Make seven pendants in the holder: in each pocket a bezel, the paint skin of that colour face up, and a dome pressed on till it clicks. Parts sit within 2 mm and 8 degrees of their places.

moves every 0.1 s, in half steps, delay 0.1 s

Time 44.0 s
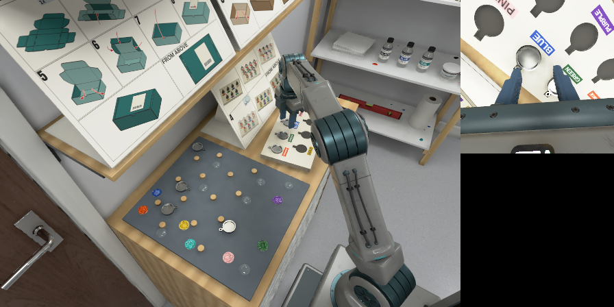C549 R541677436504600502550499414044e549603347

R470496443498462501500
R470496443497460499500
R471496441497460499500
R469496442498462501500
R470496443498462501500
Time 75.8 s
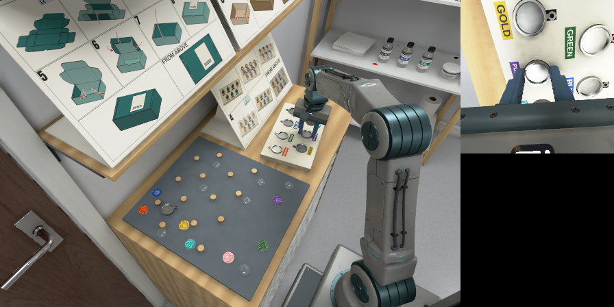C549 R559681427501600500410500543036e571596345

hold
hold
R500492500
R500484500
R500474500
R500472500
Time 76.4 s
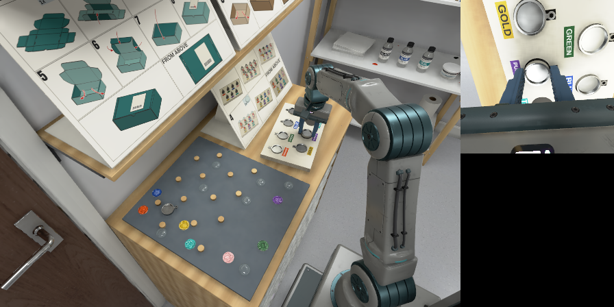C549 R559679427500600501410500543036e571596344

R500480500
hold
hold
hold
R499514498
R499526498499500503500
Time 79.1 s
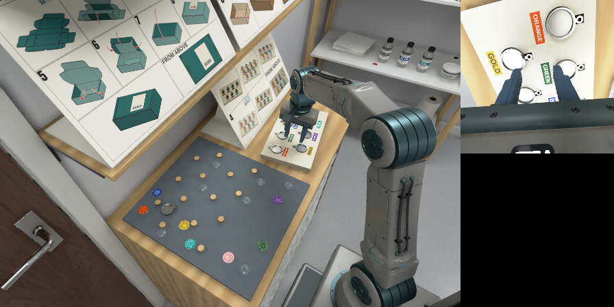C549 R543677418500600500415500553044e568594338

R402496437500520500500
R402496437498520501500
R402498437498520501500
R402500437500520500500
R402500437500520500500
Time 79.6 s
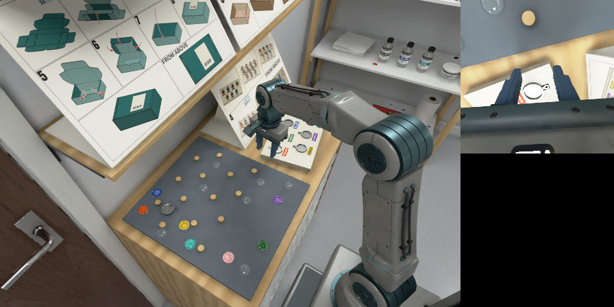C549 R518676402500600500426500567044e563592331

R402500437498520501500
R402502437498520501500
R402502437500518500500
R402502437500518500500
R403504439500520500500
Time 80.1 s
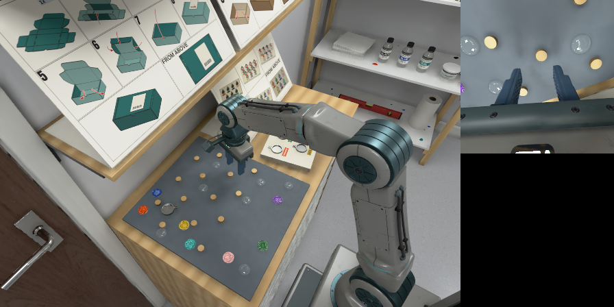C549 R493676386500600501438500579044e555593329

R403506439500520500500
R404506436498520501500
R404508436498520501500
R403508439500520500500
R405508440500518500500e436530488
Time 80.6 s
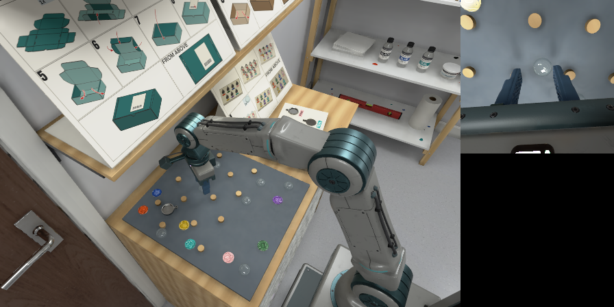C549 R468678371500600500454500589044e543598328

R411508444500518500500
R424506449500516500500
R437506459500512500500
R455504471498508501500
R471504482498506501500
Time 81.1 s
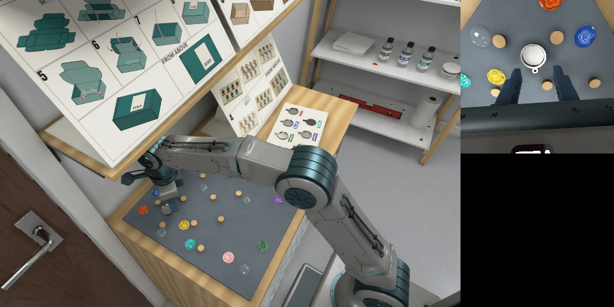C549 R448680358501600500466500594044e528605326

R485500491
R494500496
R497500499
hold
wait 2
R501510502503502501500
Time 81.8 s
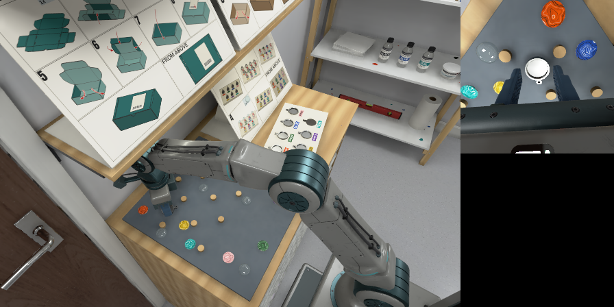C549 R444680356500600499468501595044e525608325

R502518499
R502520499
R500514500
hold
hold
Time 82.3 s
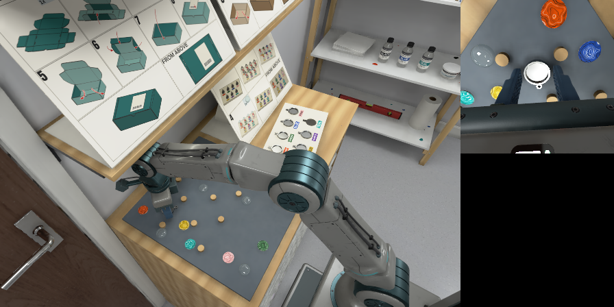C549 R444684356500600501469499595044e525608325

R502500499500500500488
hold
hold
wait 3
R500484500
R501470502
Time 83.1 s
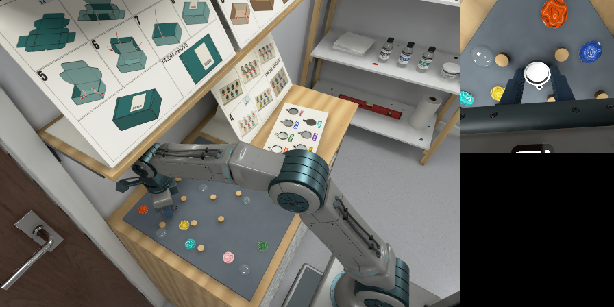C549 R445684356500600501469499595036e525608325

R509472507500508500500
R521488515500518500490
R535496522500530500500
R541494526500536500500
R547494528500538500500
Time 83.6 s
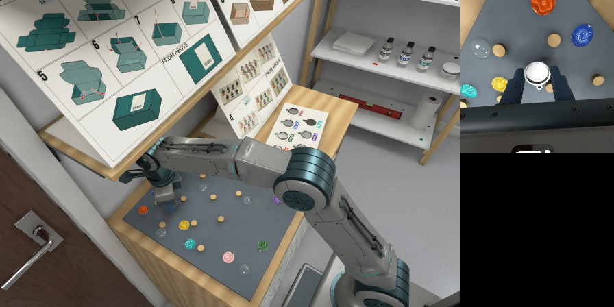C549 R448679359500600501480499598036e528605325

R546494531500540500500
R547494530500542500500
R546494531500542500500
R546496533499540498500
R544496533499540498500
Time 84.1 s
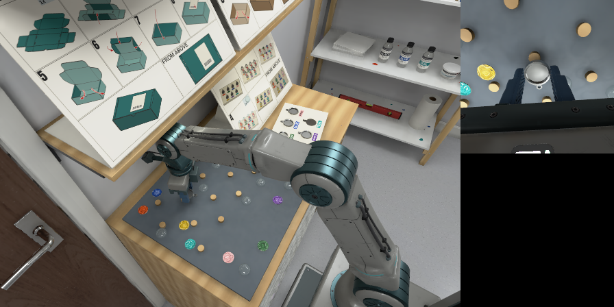C549 R460678366499600501516499599036e535600324

R544496533500540500500
R544494531500540500500
R546496531500540500500
R544498531500542500500
R544496533500542500500
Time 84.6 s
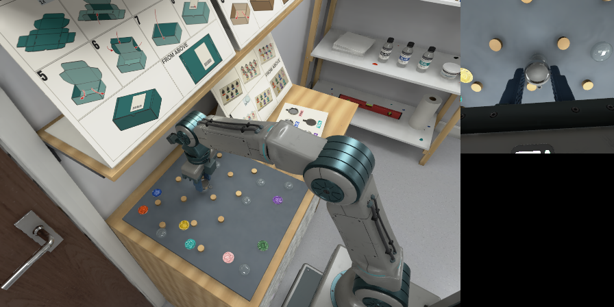C549 R473677375500600500553500585036e542597324

R544496533500540500500
R543496534500540500500
R544496531500540500500
R544496531499540498500
R543496534499542498500
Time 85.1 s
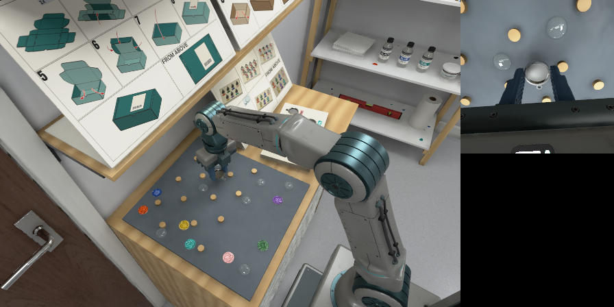C549 R483676382499600500578500563036e545595324

R543498534500542500500
R543498534500540500500
R544498531500540500500
R542498532500542500500
R542498532500542500500
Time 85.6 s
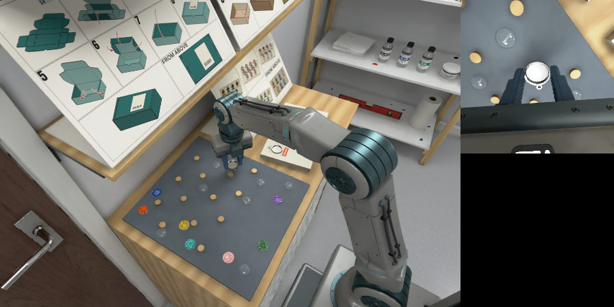C549 R496676391500600500596500527036e549594325

R543498534500540500500
R544498533500540500500
R544498533500540500500
R544498531500540500500
R542500532500540500500
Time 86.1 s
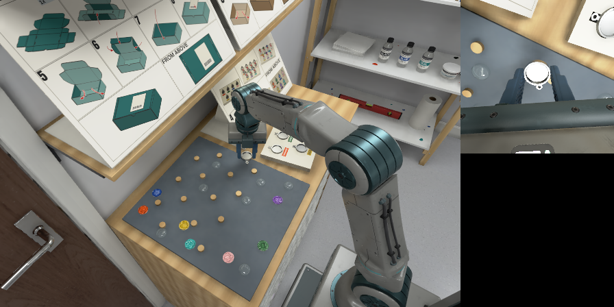C549 R507675400499600500600501491036e550594327

R544500531500542500500
R544500533499542498500
R543498534499540498500
R543498534500540500500
R544500531500540500500
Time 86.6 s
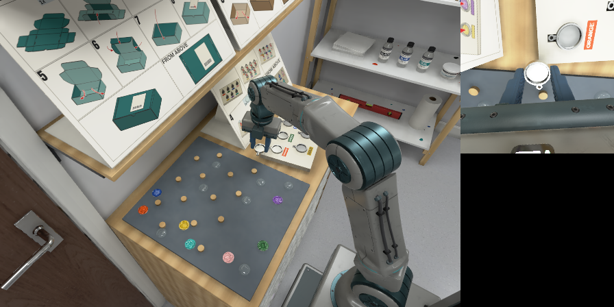C549 R518675408500600500590500456036e551595330

R544500531502540499500
R542500532502540499500
R544500533500542500500
R544500533500542500500
R543500534500540500500
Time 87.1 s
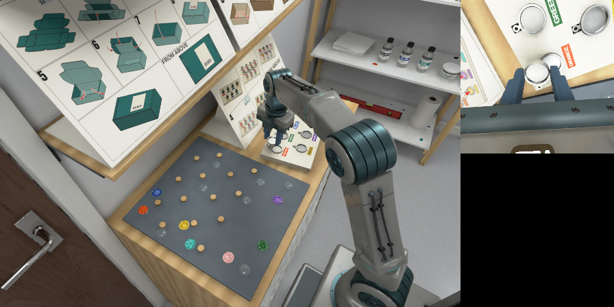C549 R528675415500600500571500429036e551596333

R542500532500540500500
R544500531500540500500
R544502531500542500500
R544500533500540500500
R543502534500540500500e489516524
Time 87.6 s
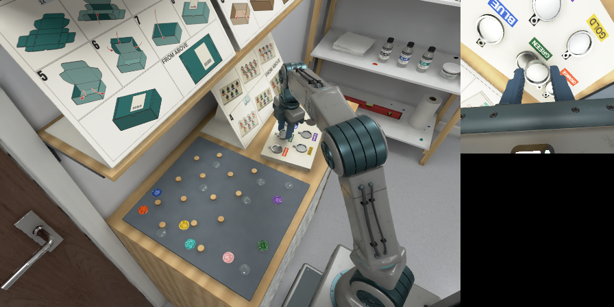C549 R539675424500600500540500409036e550598339

R544502533500540500500
R542502532500542500500
R544500531500542500500
R542500532502540499500
R544502531501540497500
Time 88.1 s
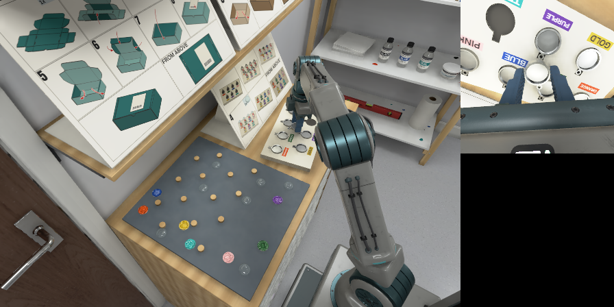C549 R550675432499600500505500400036e549602345

R544502533500540500500
R544502531500540500500
R538502529500536500500
R532502524500530500500
R526502520500524500500
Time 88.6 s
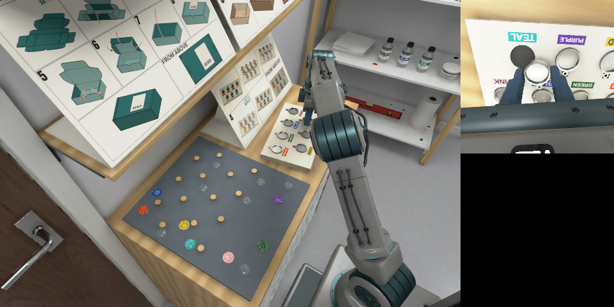C549 R561676440500600500470500405036e549607353

R519500514500518500500
R510500509500510500500
R506500504500506500500
hold
R500500500
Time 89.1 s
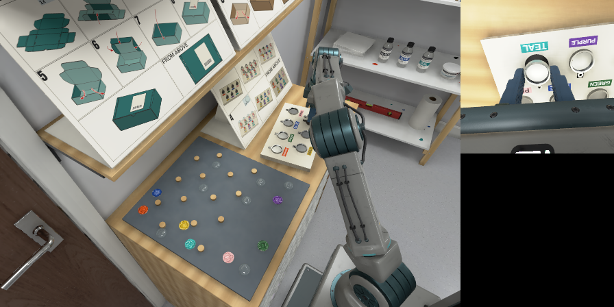C549 R565676443500600500457500410036e550610357

hold
hold
R500512500
R501526502
R499526503
R500516500
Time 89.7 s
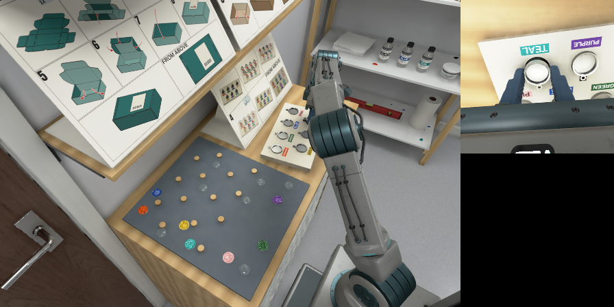C549 R566680443500600500456500410036e549610358

R499510498
hold
hold
R500500500
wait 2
R500500500500502500510
R500500500500502500508
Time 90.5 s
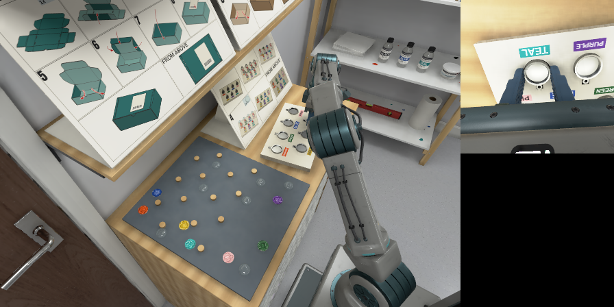C549 R565682443500600500456500410036e549611358

hold
hold
R500492500
R500478500
R491474493500496500500
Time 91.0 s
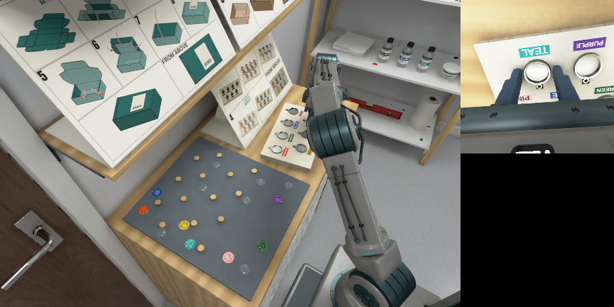C549 R565681443500600500456500410044e549611358

R472482479500490500500
R445492462500482500493
R426496449500478500500
R414496441500474500500
R408494437500472500500
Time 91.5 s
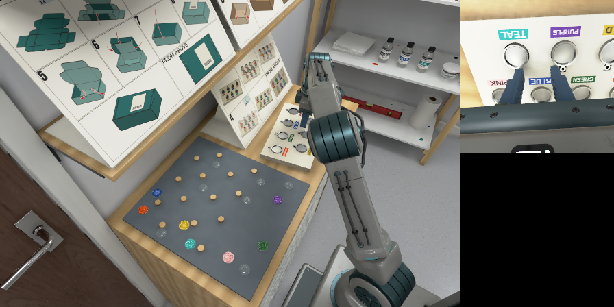C549 R556677437500600500466500406037e547606350

R407494435500470500500
R407496435500470500500
R407498435500472500500
R408498437500472500500
R408496437498470501500
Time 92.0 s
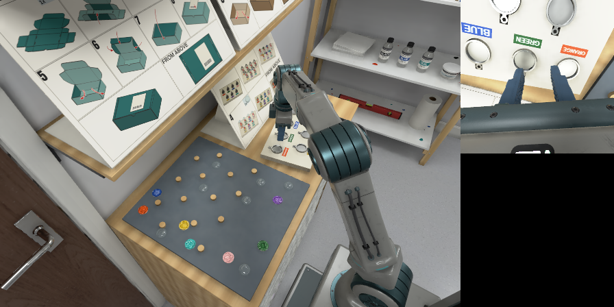C549 R532676421500600501491501400037e544600335

R408498437498470501500
R406500437500472500500
R404500438500472500500
R404500438500472500500
R405500440498472501500
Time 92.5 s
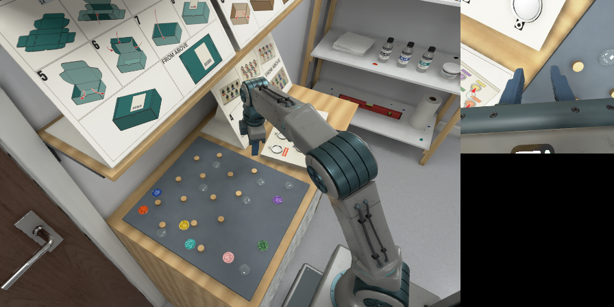C549 R508676405500600500516500401037e541598326

R405502440498470501500
R404504443500470500500
R404504443500472500500
R404504443500472500500
R404504443498472501500
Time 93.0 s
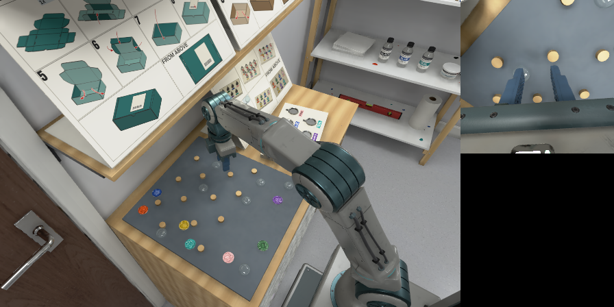C549 R483676390500600500541500409037e535600321

R404506443498472501500
R404506443500472500500
R404506443501470502500e451532486
R404506443501470502500
R404508443498472501500
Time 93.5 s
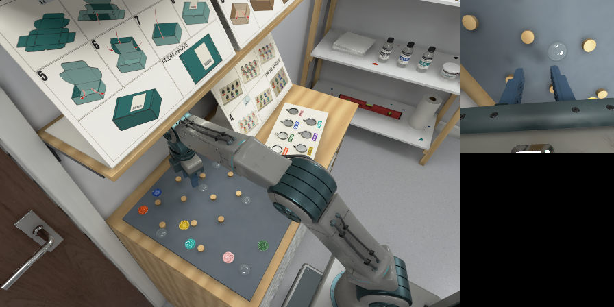C549 R458678376500600500563500422037e524607319

R405508445498472501500
R408508447500472500500
R418508450501476502500
R432508457501480502500
R447504468498484501500
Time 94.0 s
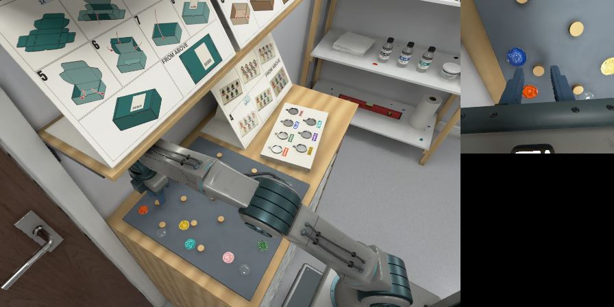C549 R435679362500600500580500440037e510619318

R463502479498488501500
R477502488
R491500493501496502500
hold
R498500501
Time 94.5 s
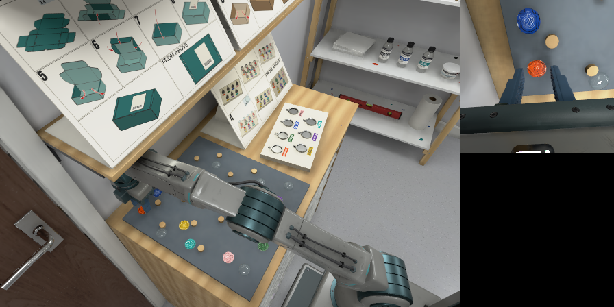C549 R426680357500600500585500447037e505626319

hold
hold
hold
R500512500
R499524498
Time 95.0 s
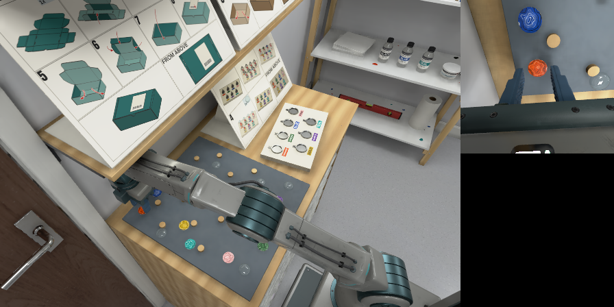C549 R426680357500600500585500448037e505626319

R501524497499502498500
R502516499
R500510500500500500500
R500508500
hold
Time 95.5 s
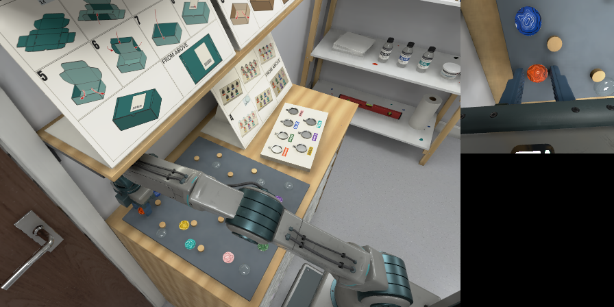C549 R426685357500600500585500447037e504627319

hold
R500506500500500500494
hold
R500506500499500498494
hold
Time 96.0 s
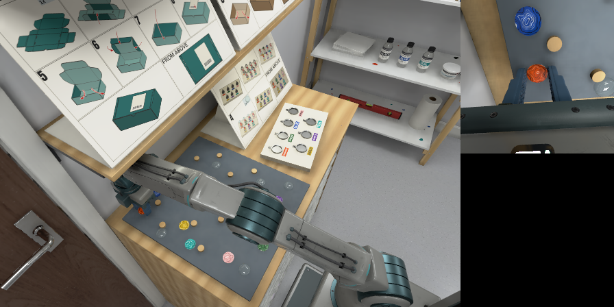C549 R426685357500600500585500447029e505626318

hold
hold
R500488500500500500494
R503474501
R522470510500496500500
R545480524500490500500
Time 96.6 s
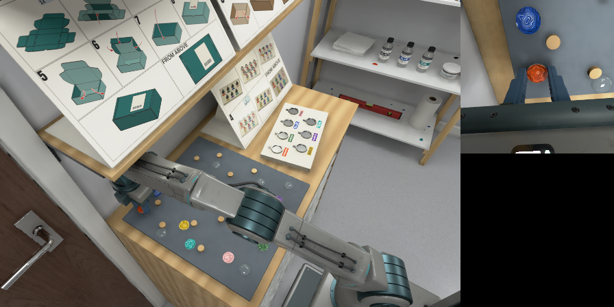C549 R427681357500600500585500448029e506625319

R570488538500484500500
R585488547500482500500
R595488551500480500500
R598490552500478500500
R600490551500478500500
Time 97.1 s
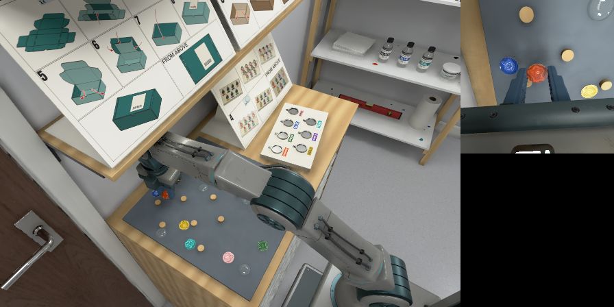C549 R446679367500600500592500461029e517612319

R600490551500480500500
R600492551499480498500
R599494554499478498500
R599496554502478499500
R599494554502478499500
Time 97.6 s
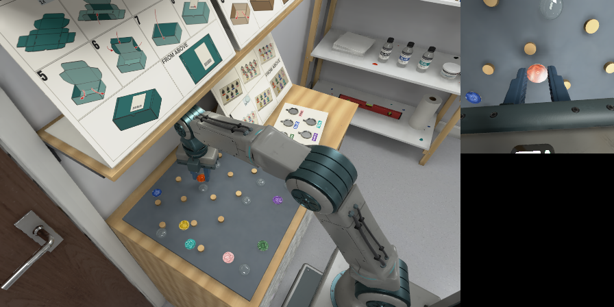C549 R474677382500600500598500481029e536600322

R600494551500478500500
R599496554500478500500
R601498553500480500500
R598498552500480500500
R599498554499478498500
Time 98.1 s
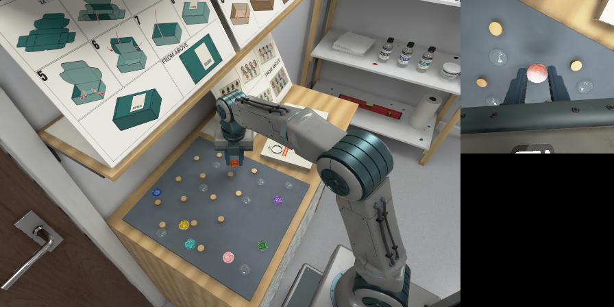C549 R497676393499600500600501499029e546595325

R599498554501478497500
R595502551502480499500
R592502548500480500500
R579502543500482500500
R565500536500486500500
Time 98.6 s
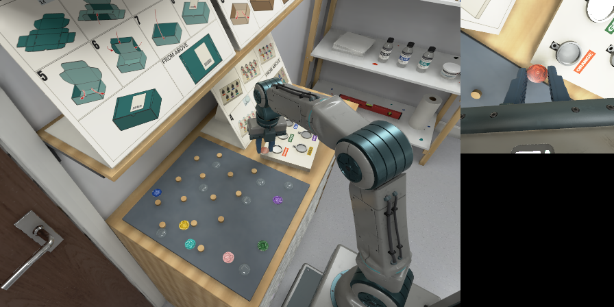C549 R522676406500600500598500518029e554593328

R545500524502490499500
R530500515500494500500
R516502508
R507502506500498500500
R501500502
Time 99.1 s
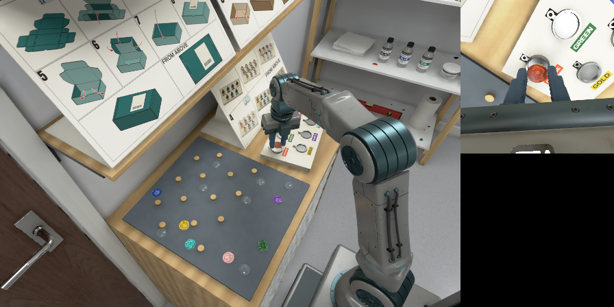C549 R531676411500600500597500524029e557593331

hold
hold
R500510500
R500520500
R500522500
R502514499
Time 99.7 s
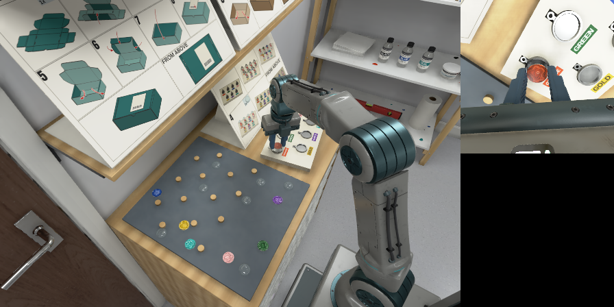C549 R531678411500600500597500525029e557594332

hold
R500500500502500499500
hold
hold
R500500500500500500510
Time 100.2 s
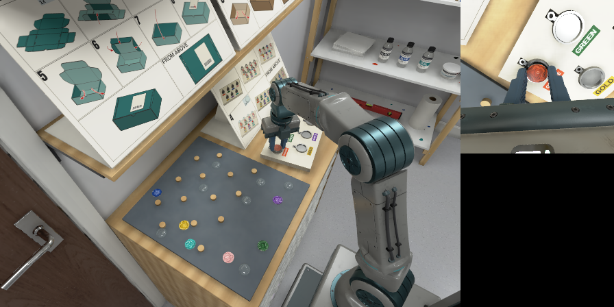C549 R531680411500600501597500525029e557594332

R500500500500500500508
hold
hold
R500498500
R500486500
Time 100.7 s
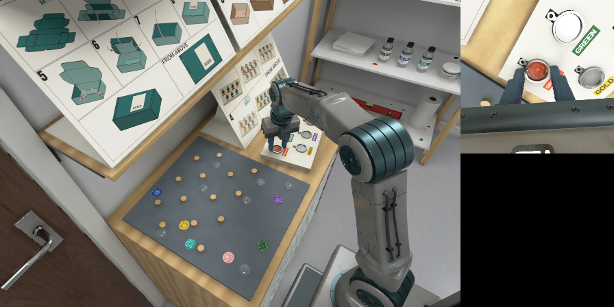C549 R531680411500600501597500525037e557594332

R498474496
R494476476500498500500
R489486448498492501500
R484492420500488500500
R480492402500486500500
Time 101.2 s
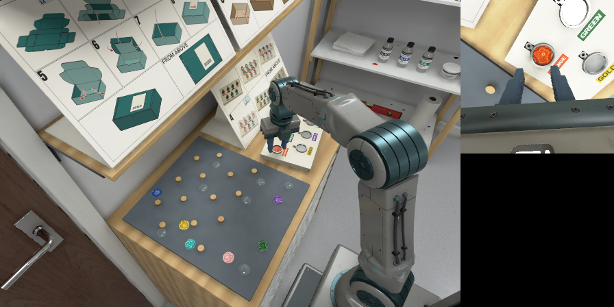C549 R529676404500600500596500528037e559592327

R478492390500484500500
R479494387497484499500
R478498386497484499500
R476502386497484499500
R476504386500484500500
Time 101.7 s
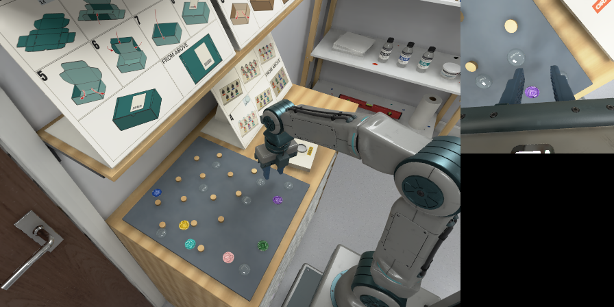C549 R523675373500600500591500542037e575586310

R476506386500484500500
R478508386498484501500
R477510388497484499500
R478512392497484499500
R478514396498486501500
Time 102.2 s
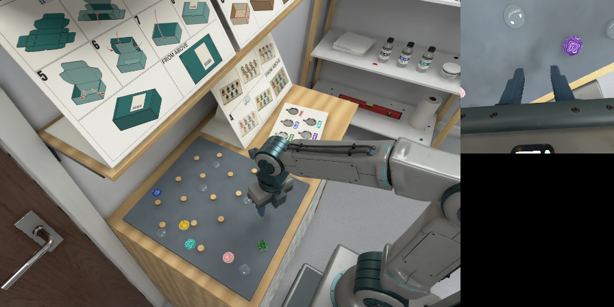C549 R517677347500600501584499554037e584586303

R482514410498488501500
R484512426498490501500
R489510448498492501500
R492506466500494500500
R497504482
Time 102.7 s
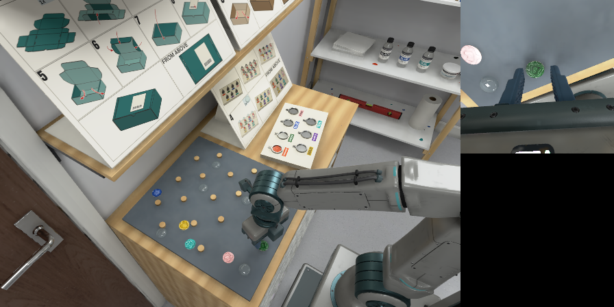C549 R513680328500600500579500561037e588586301

R499502492
R499502498498500501500
hold
hold
hold
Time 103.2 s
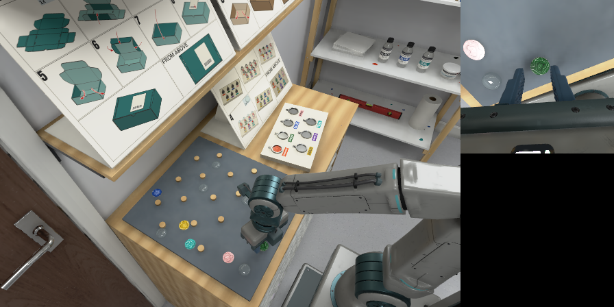C549 R512681327500600500578500562037e588586301

R503504503
R505510507
R503514507
R502516504
R500516500
R500514500
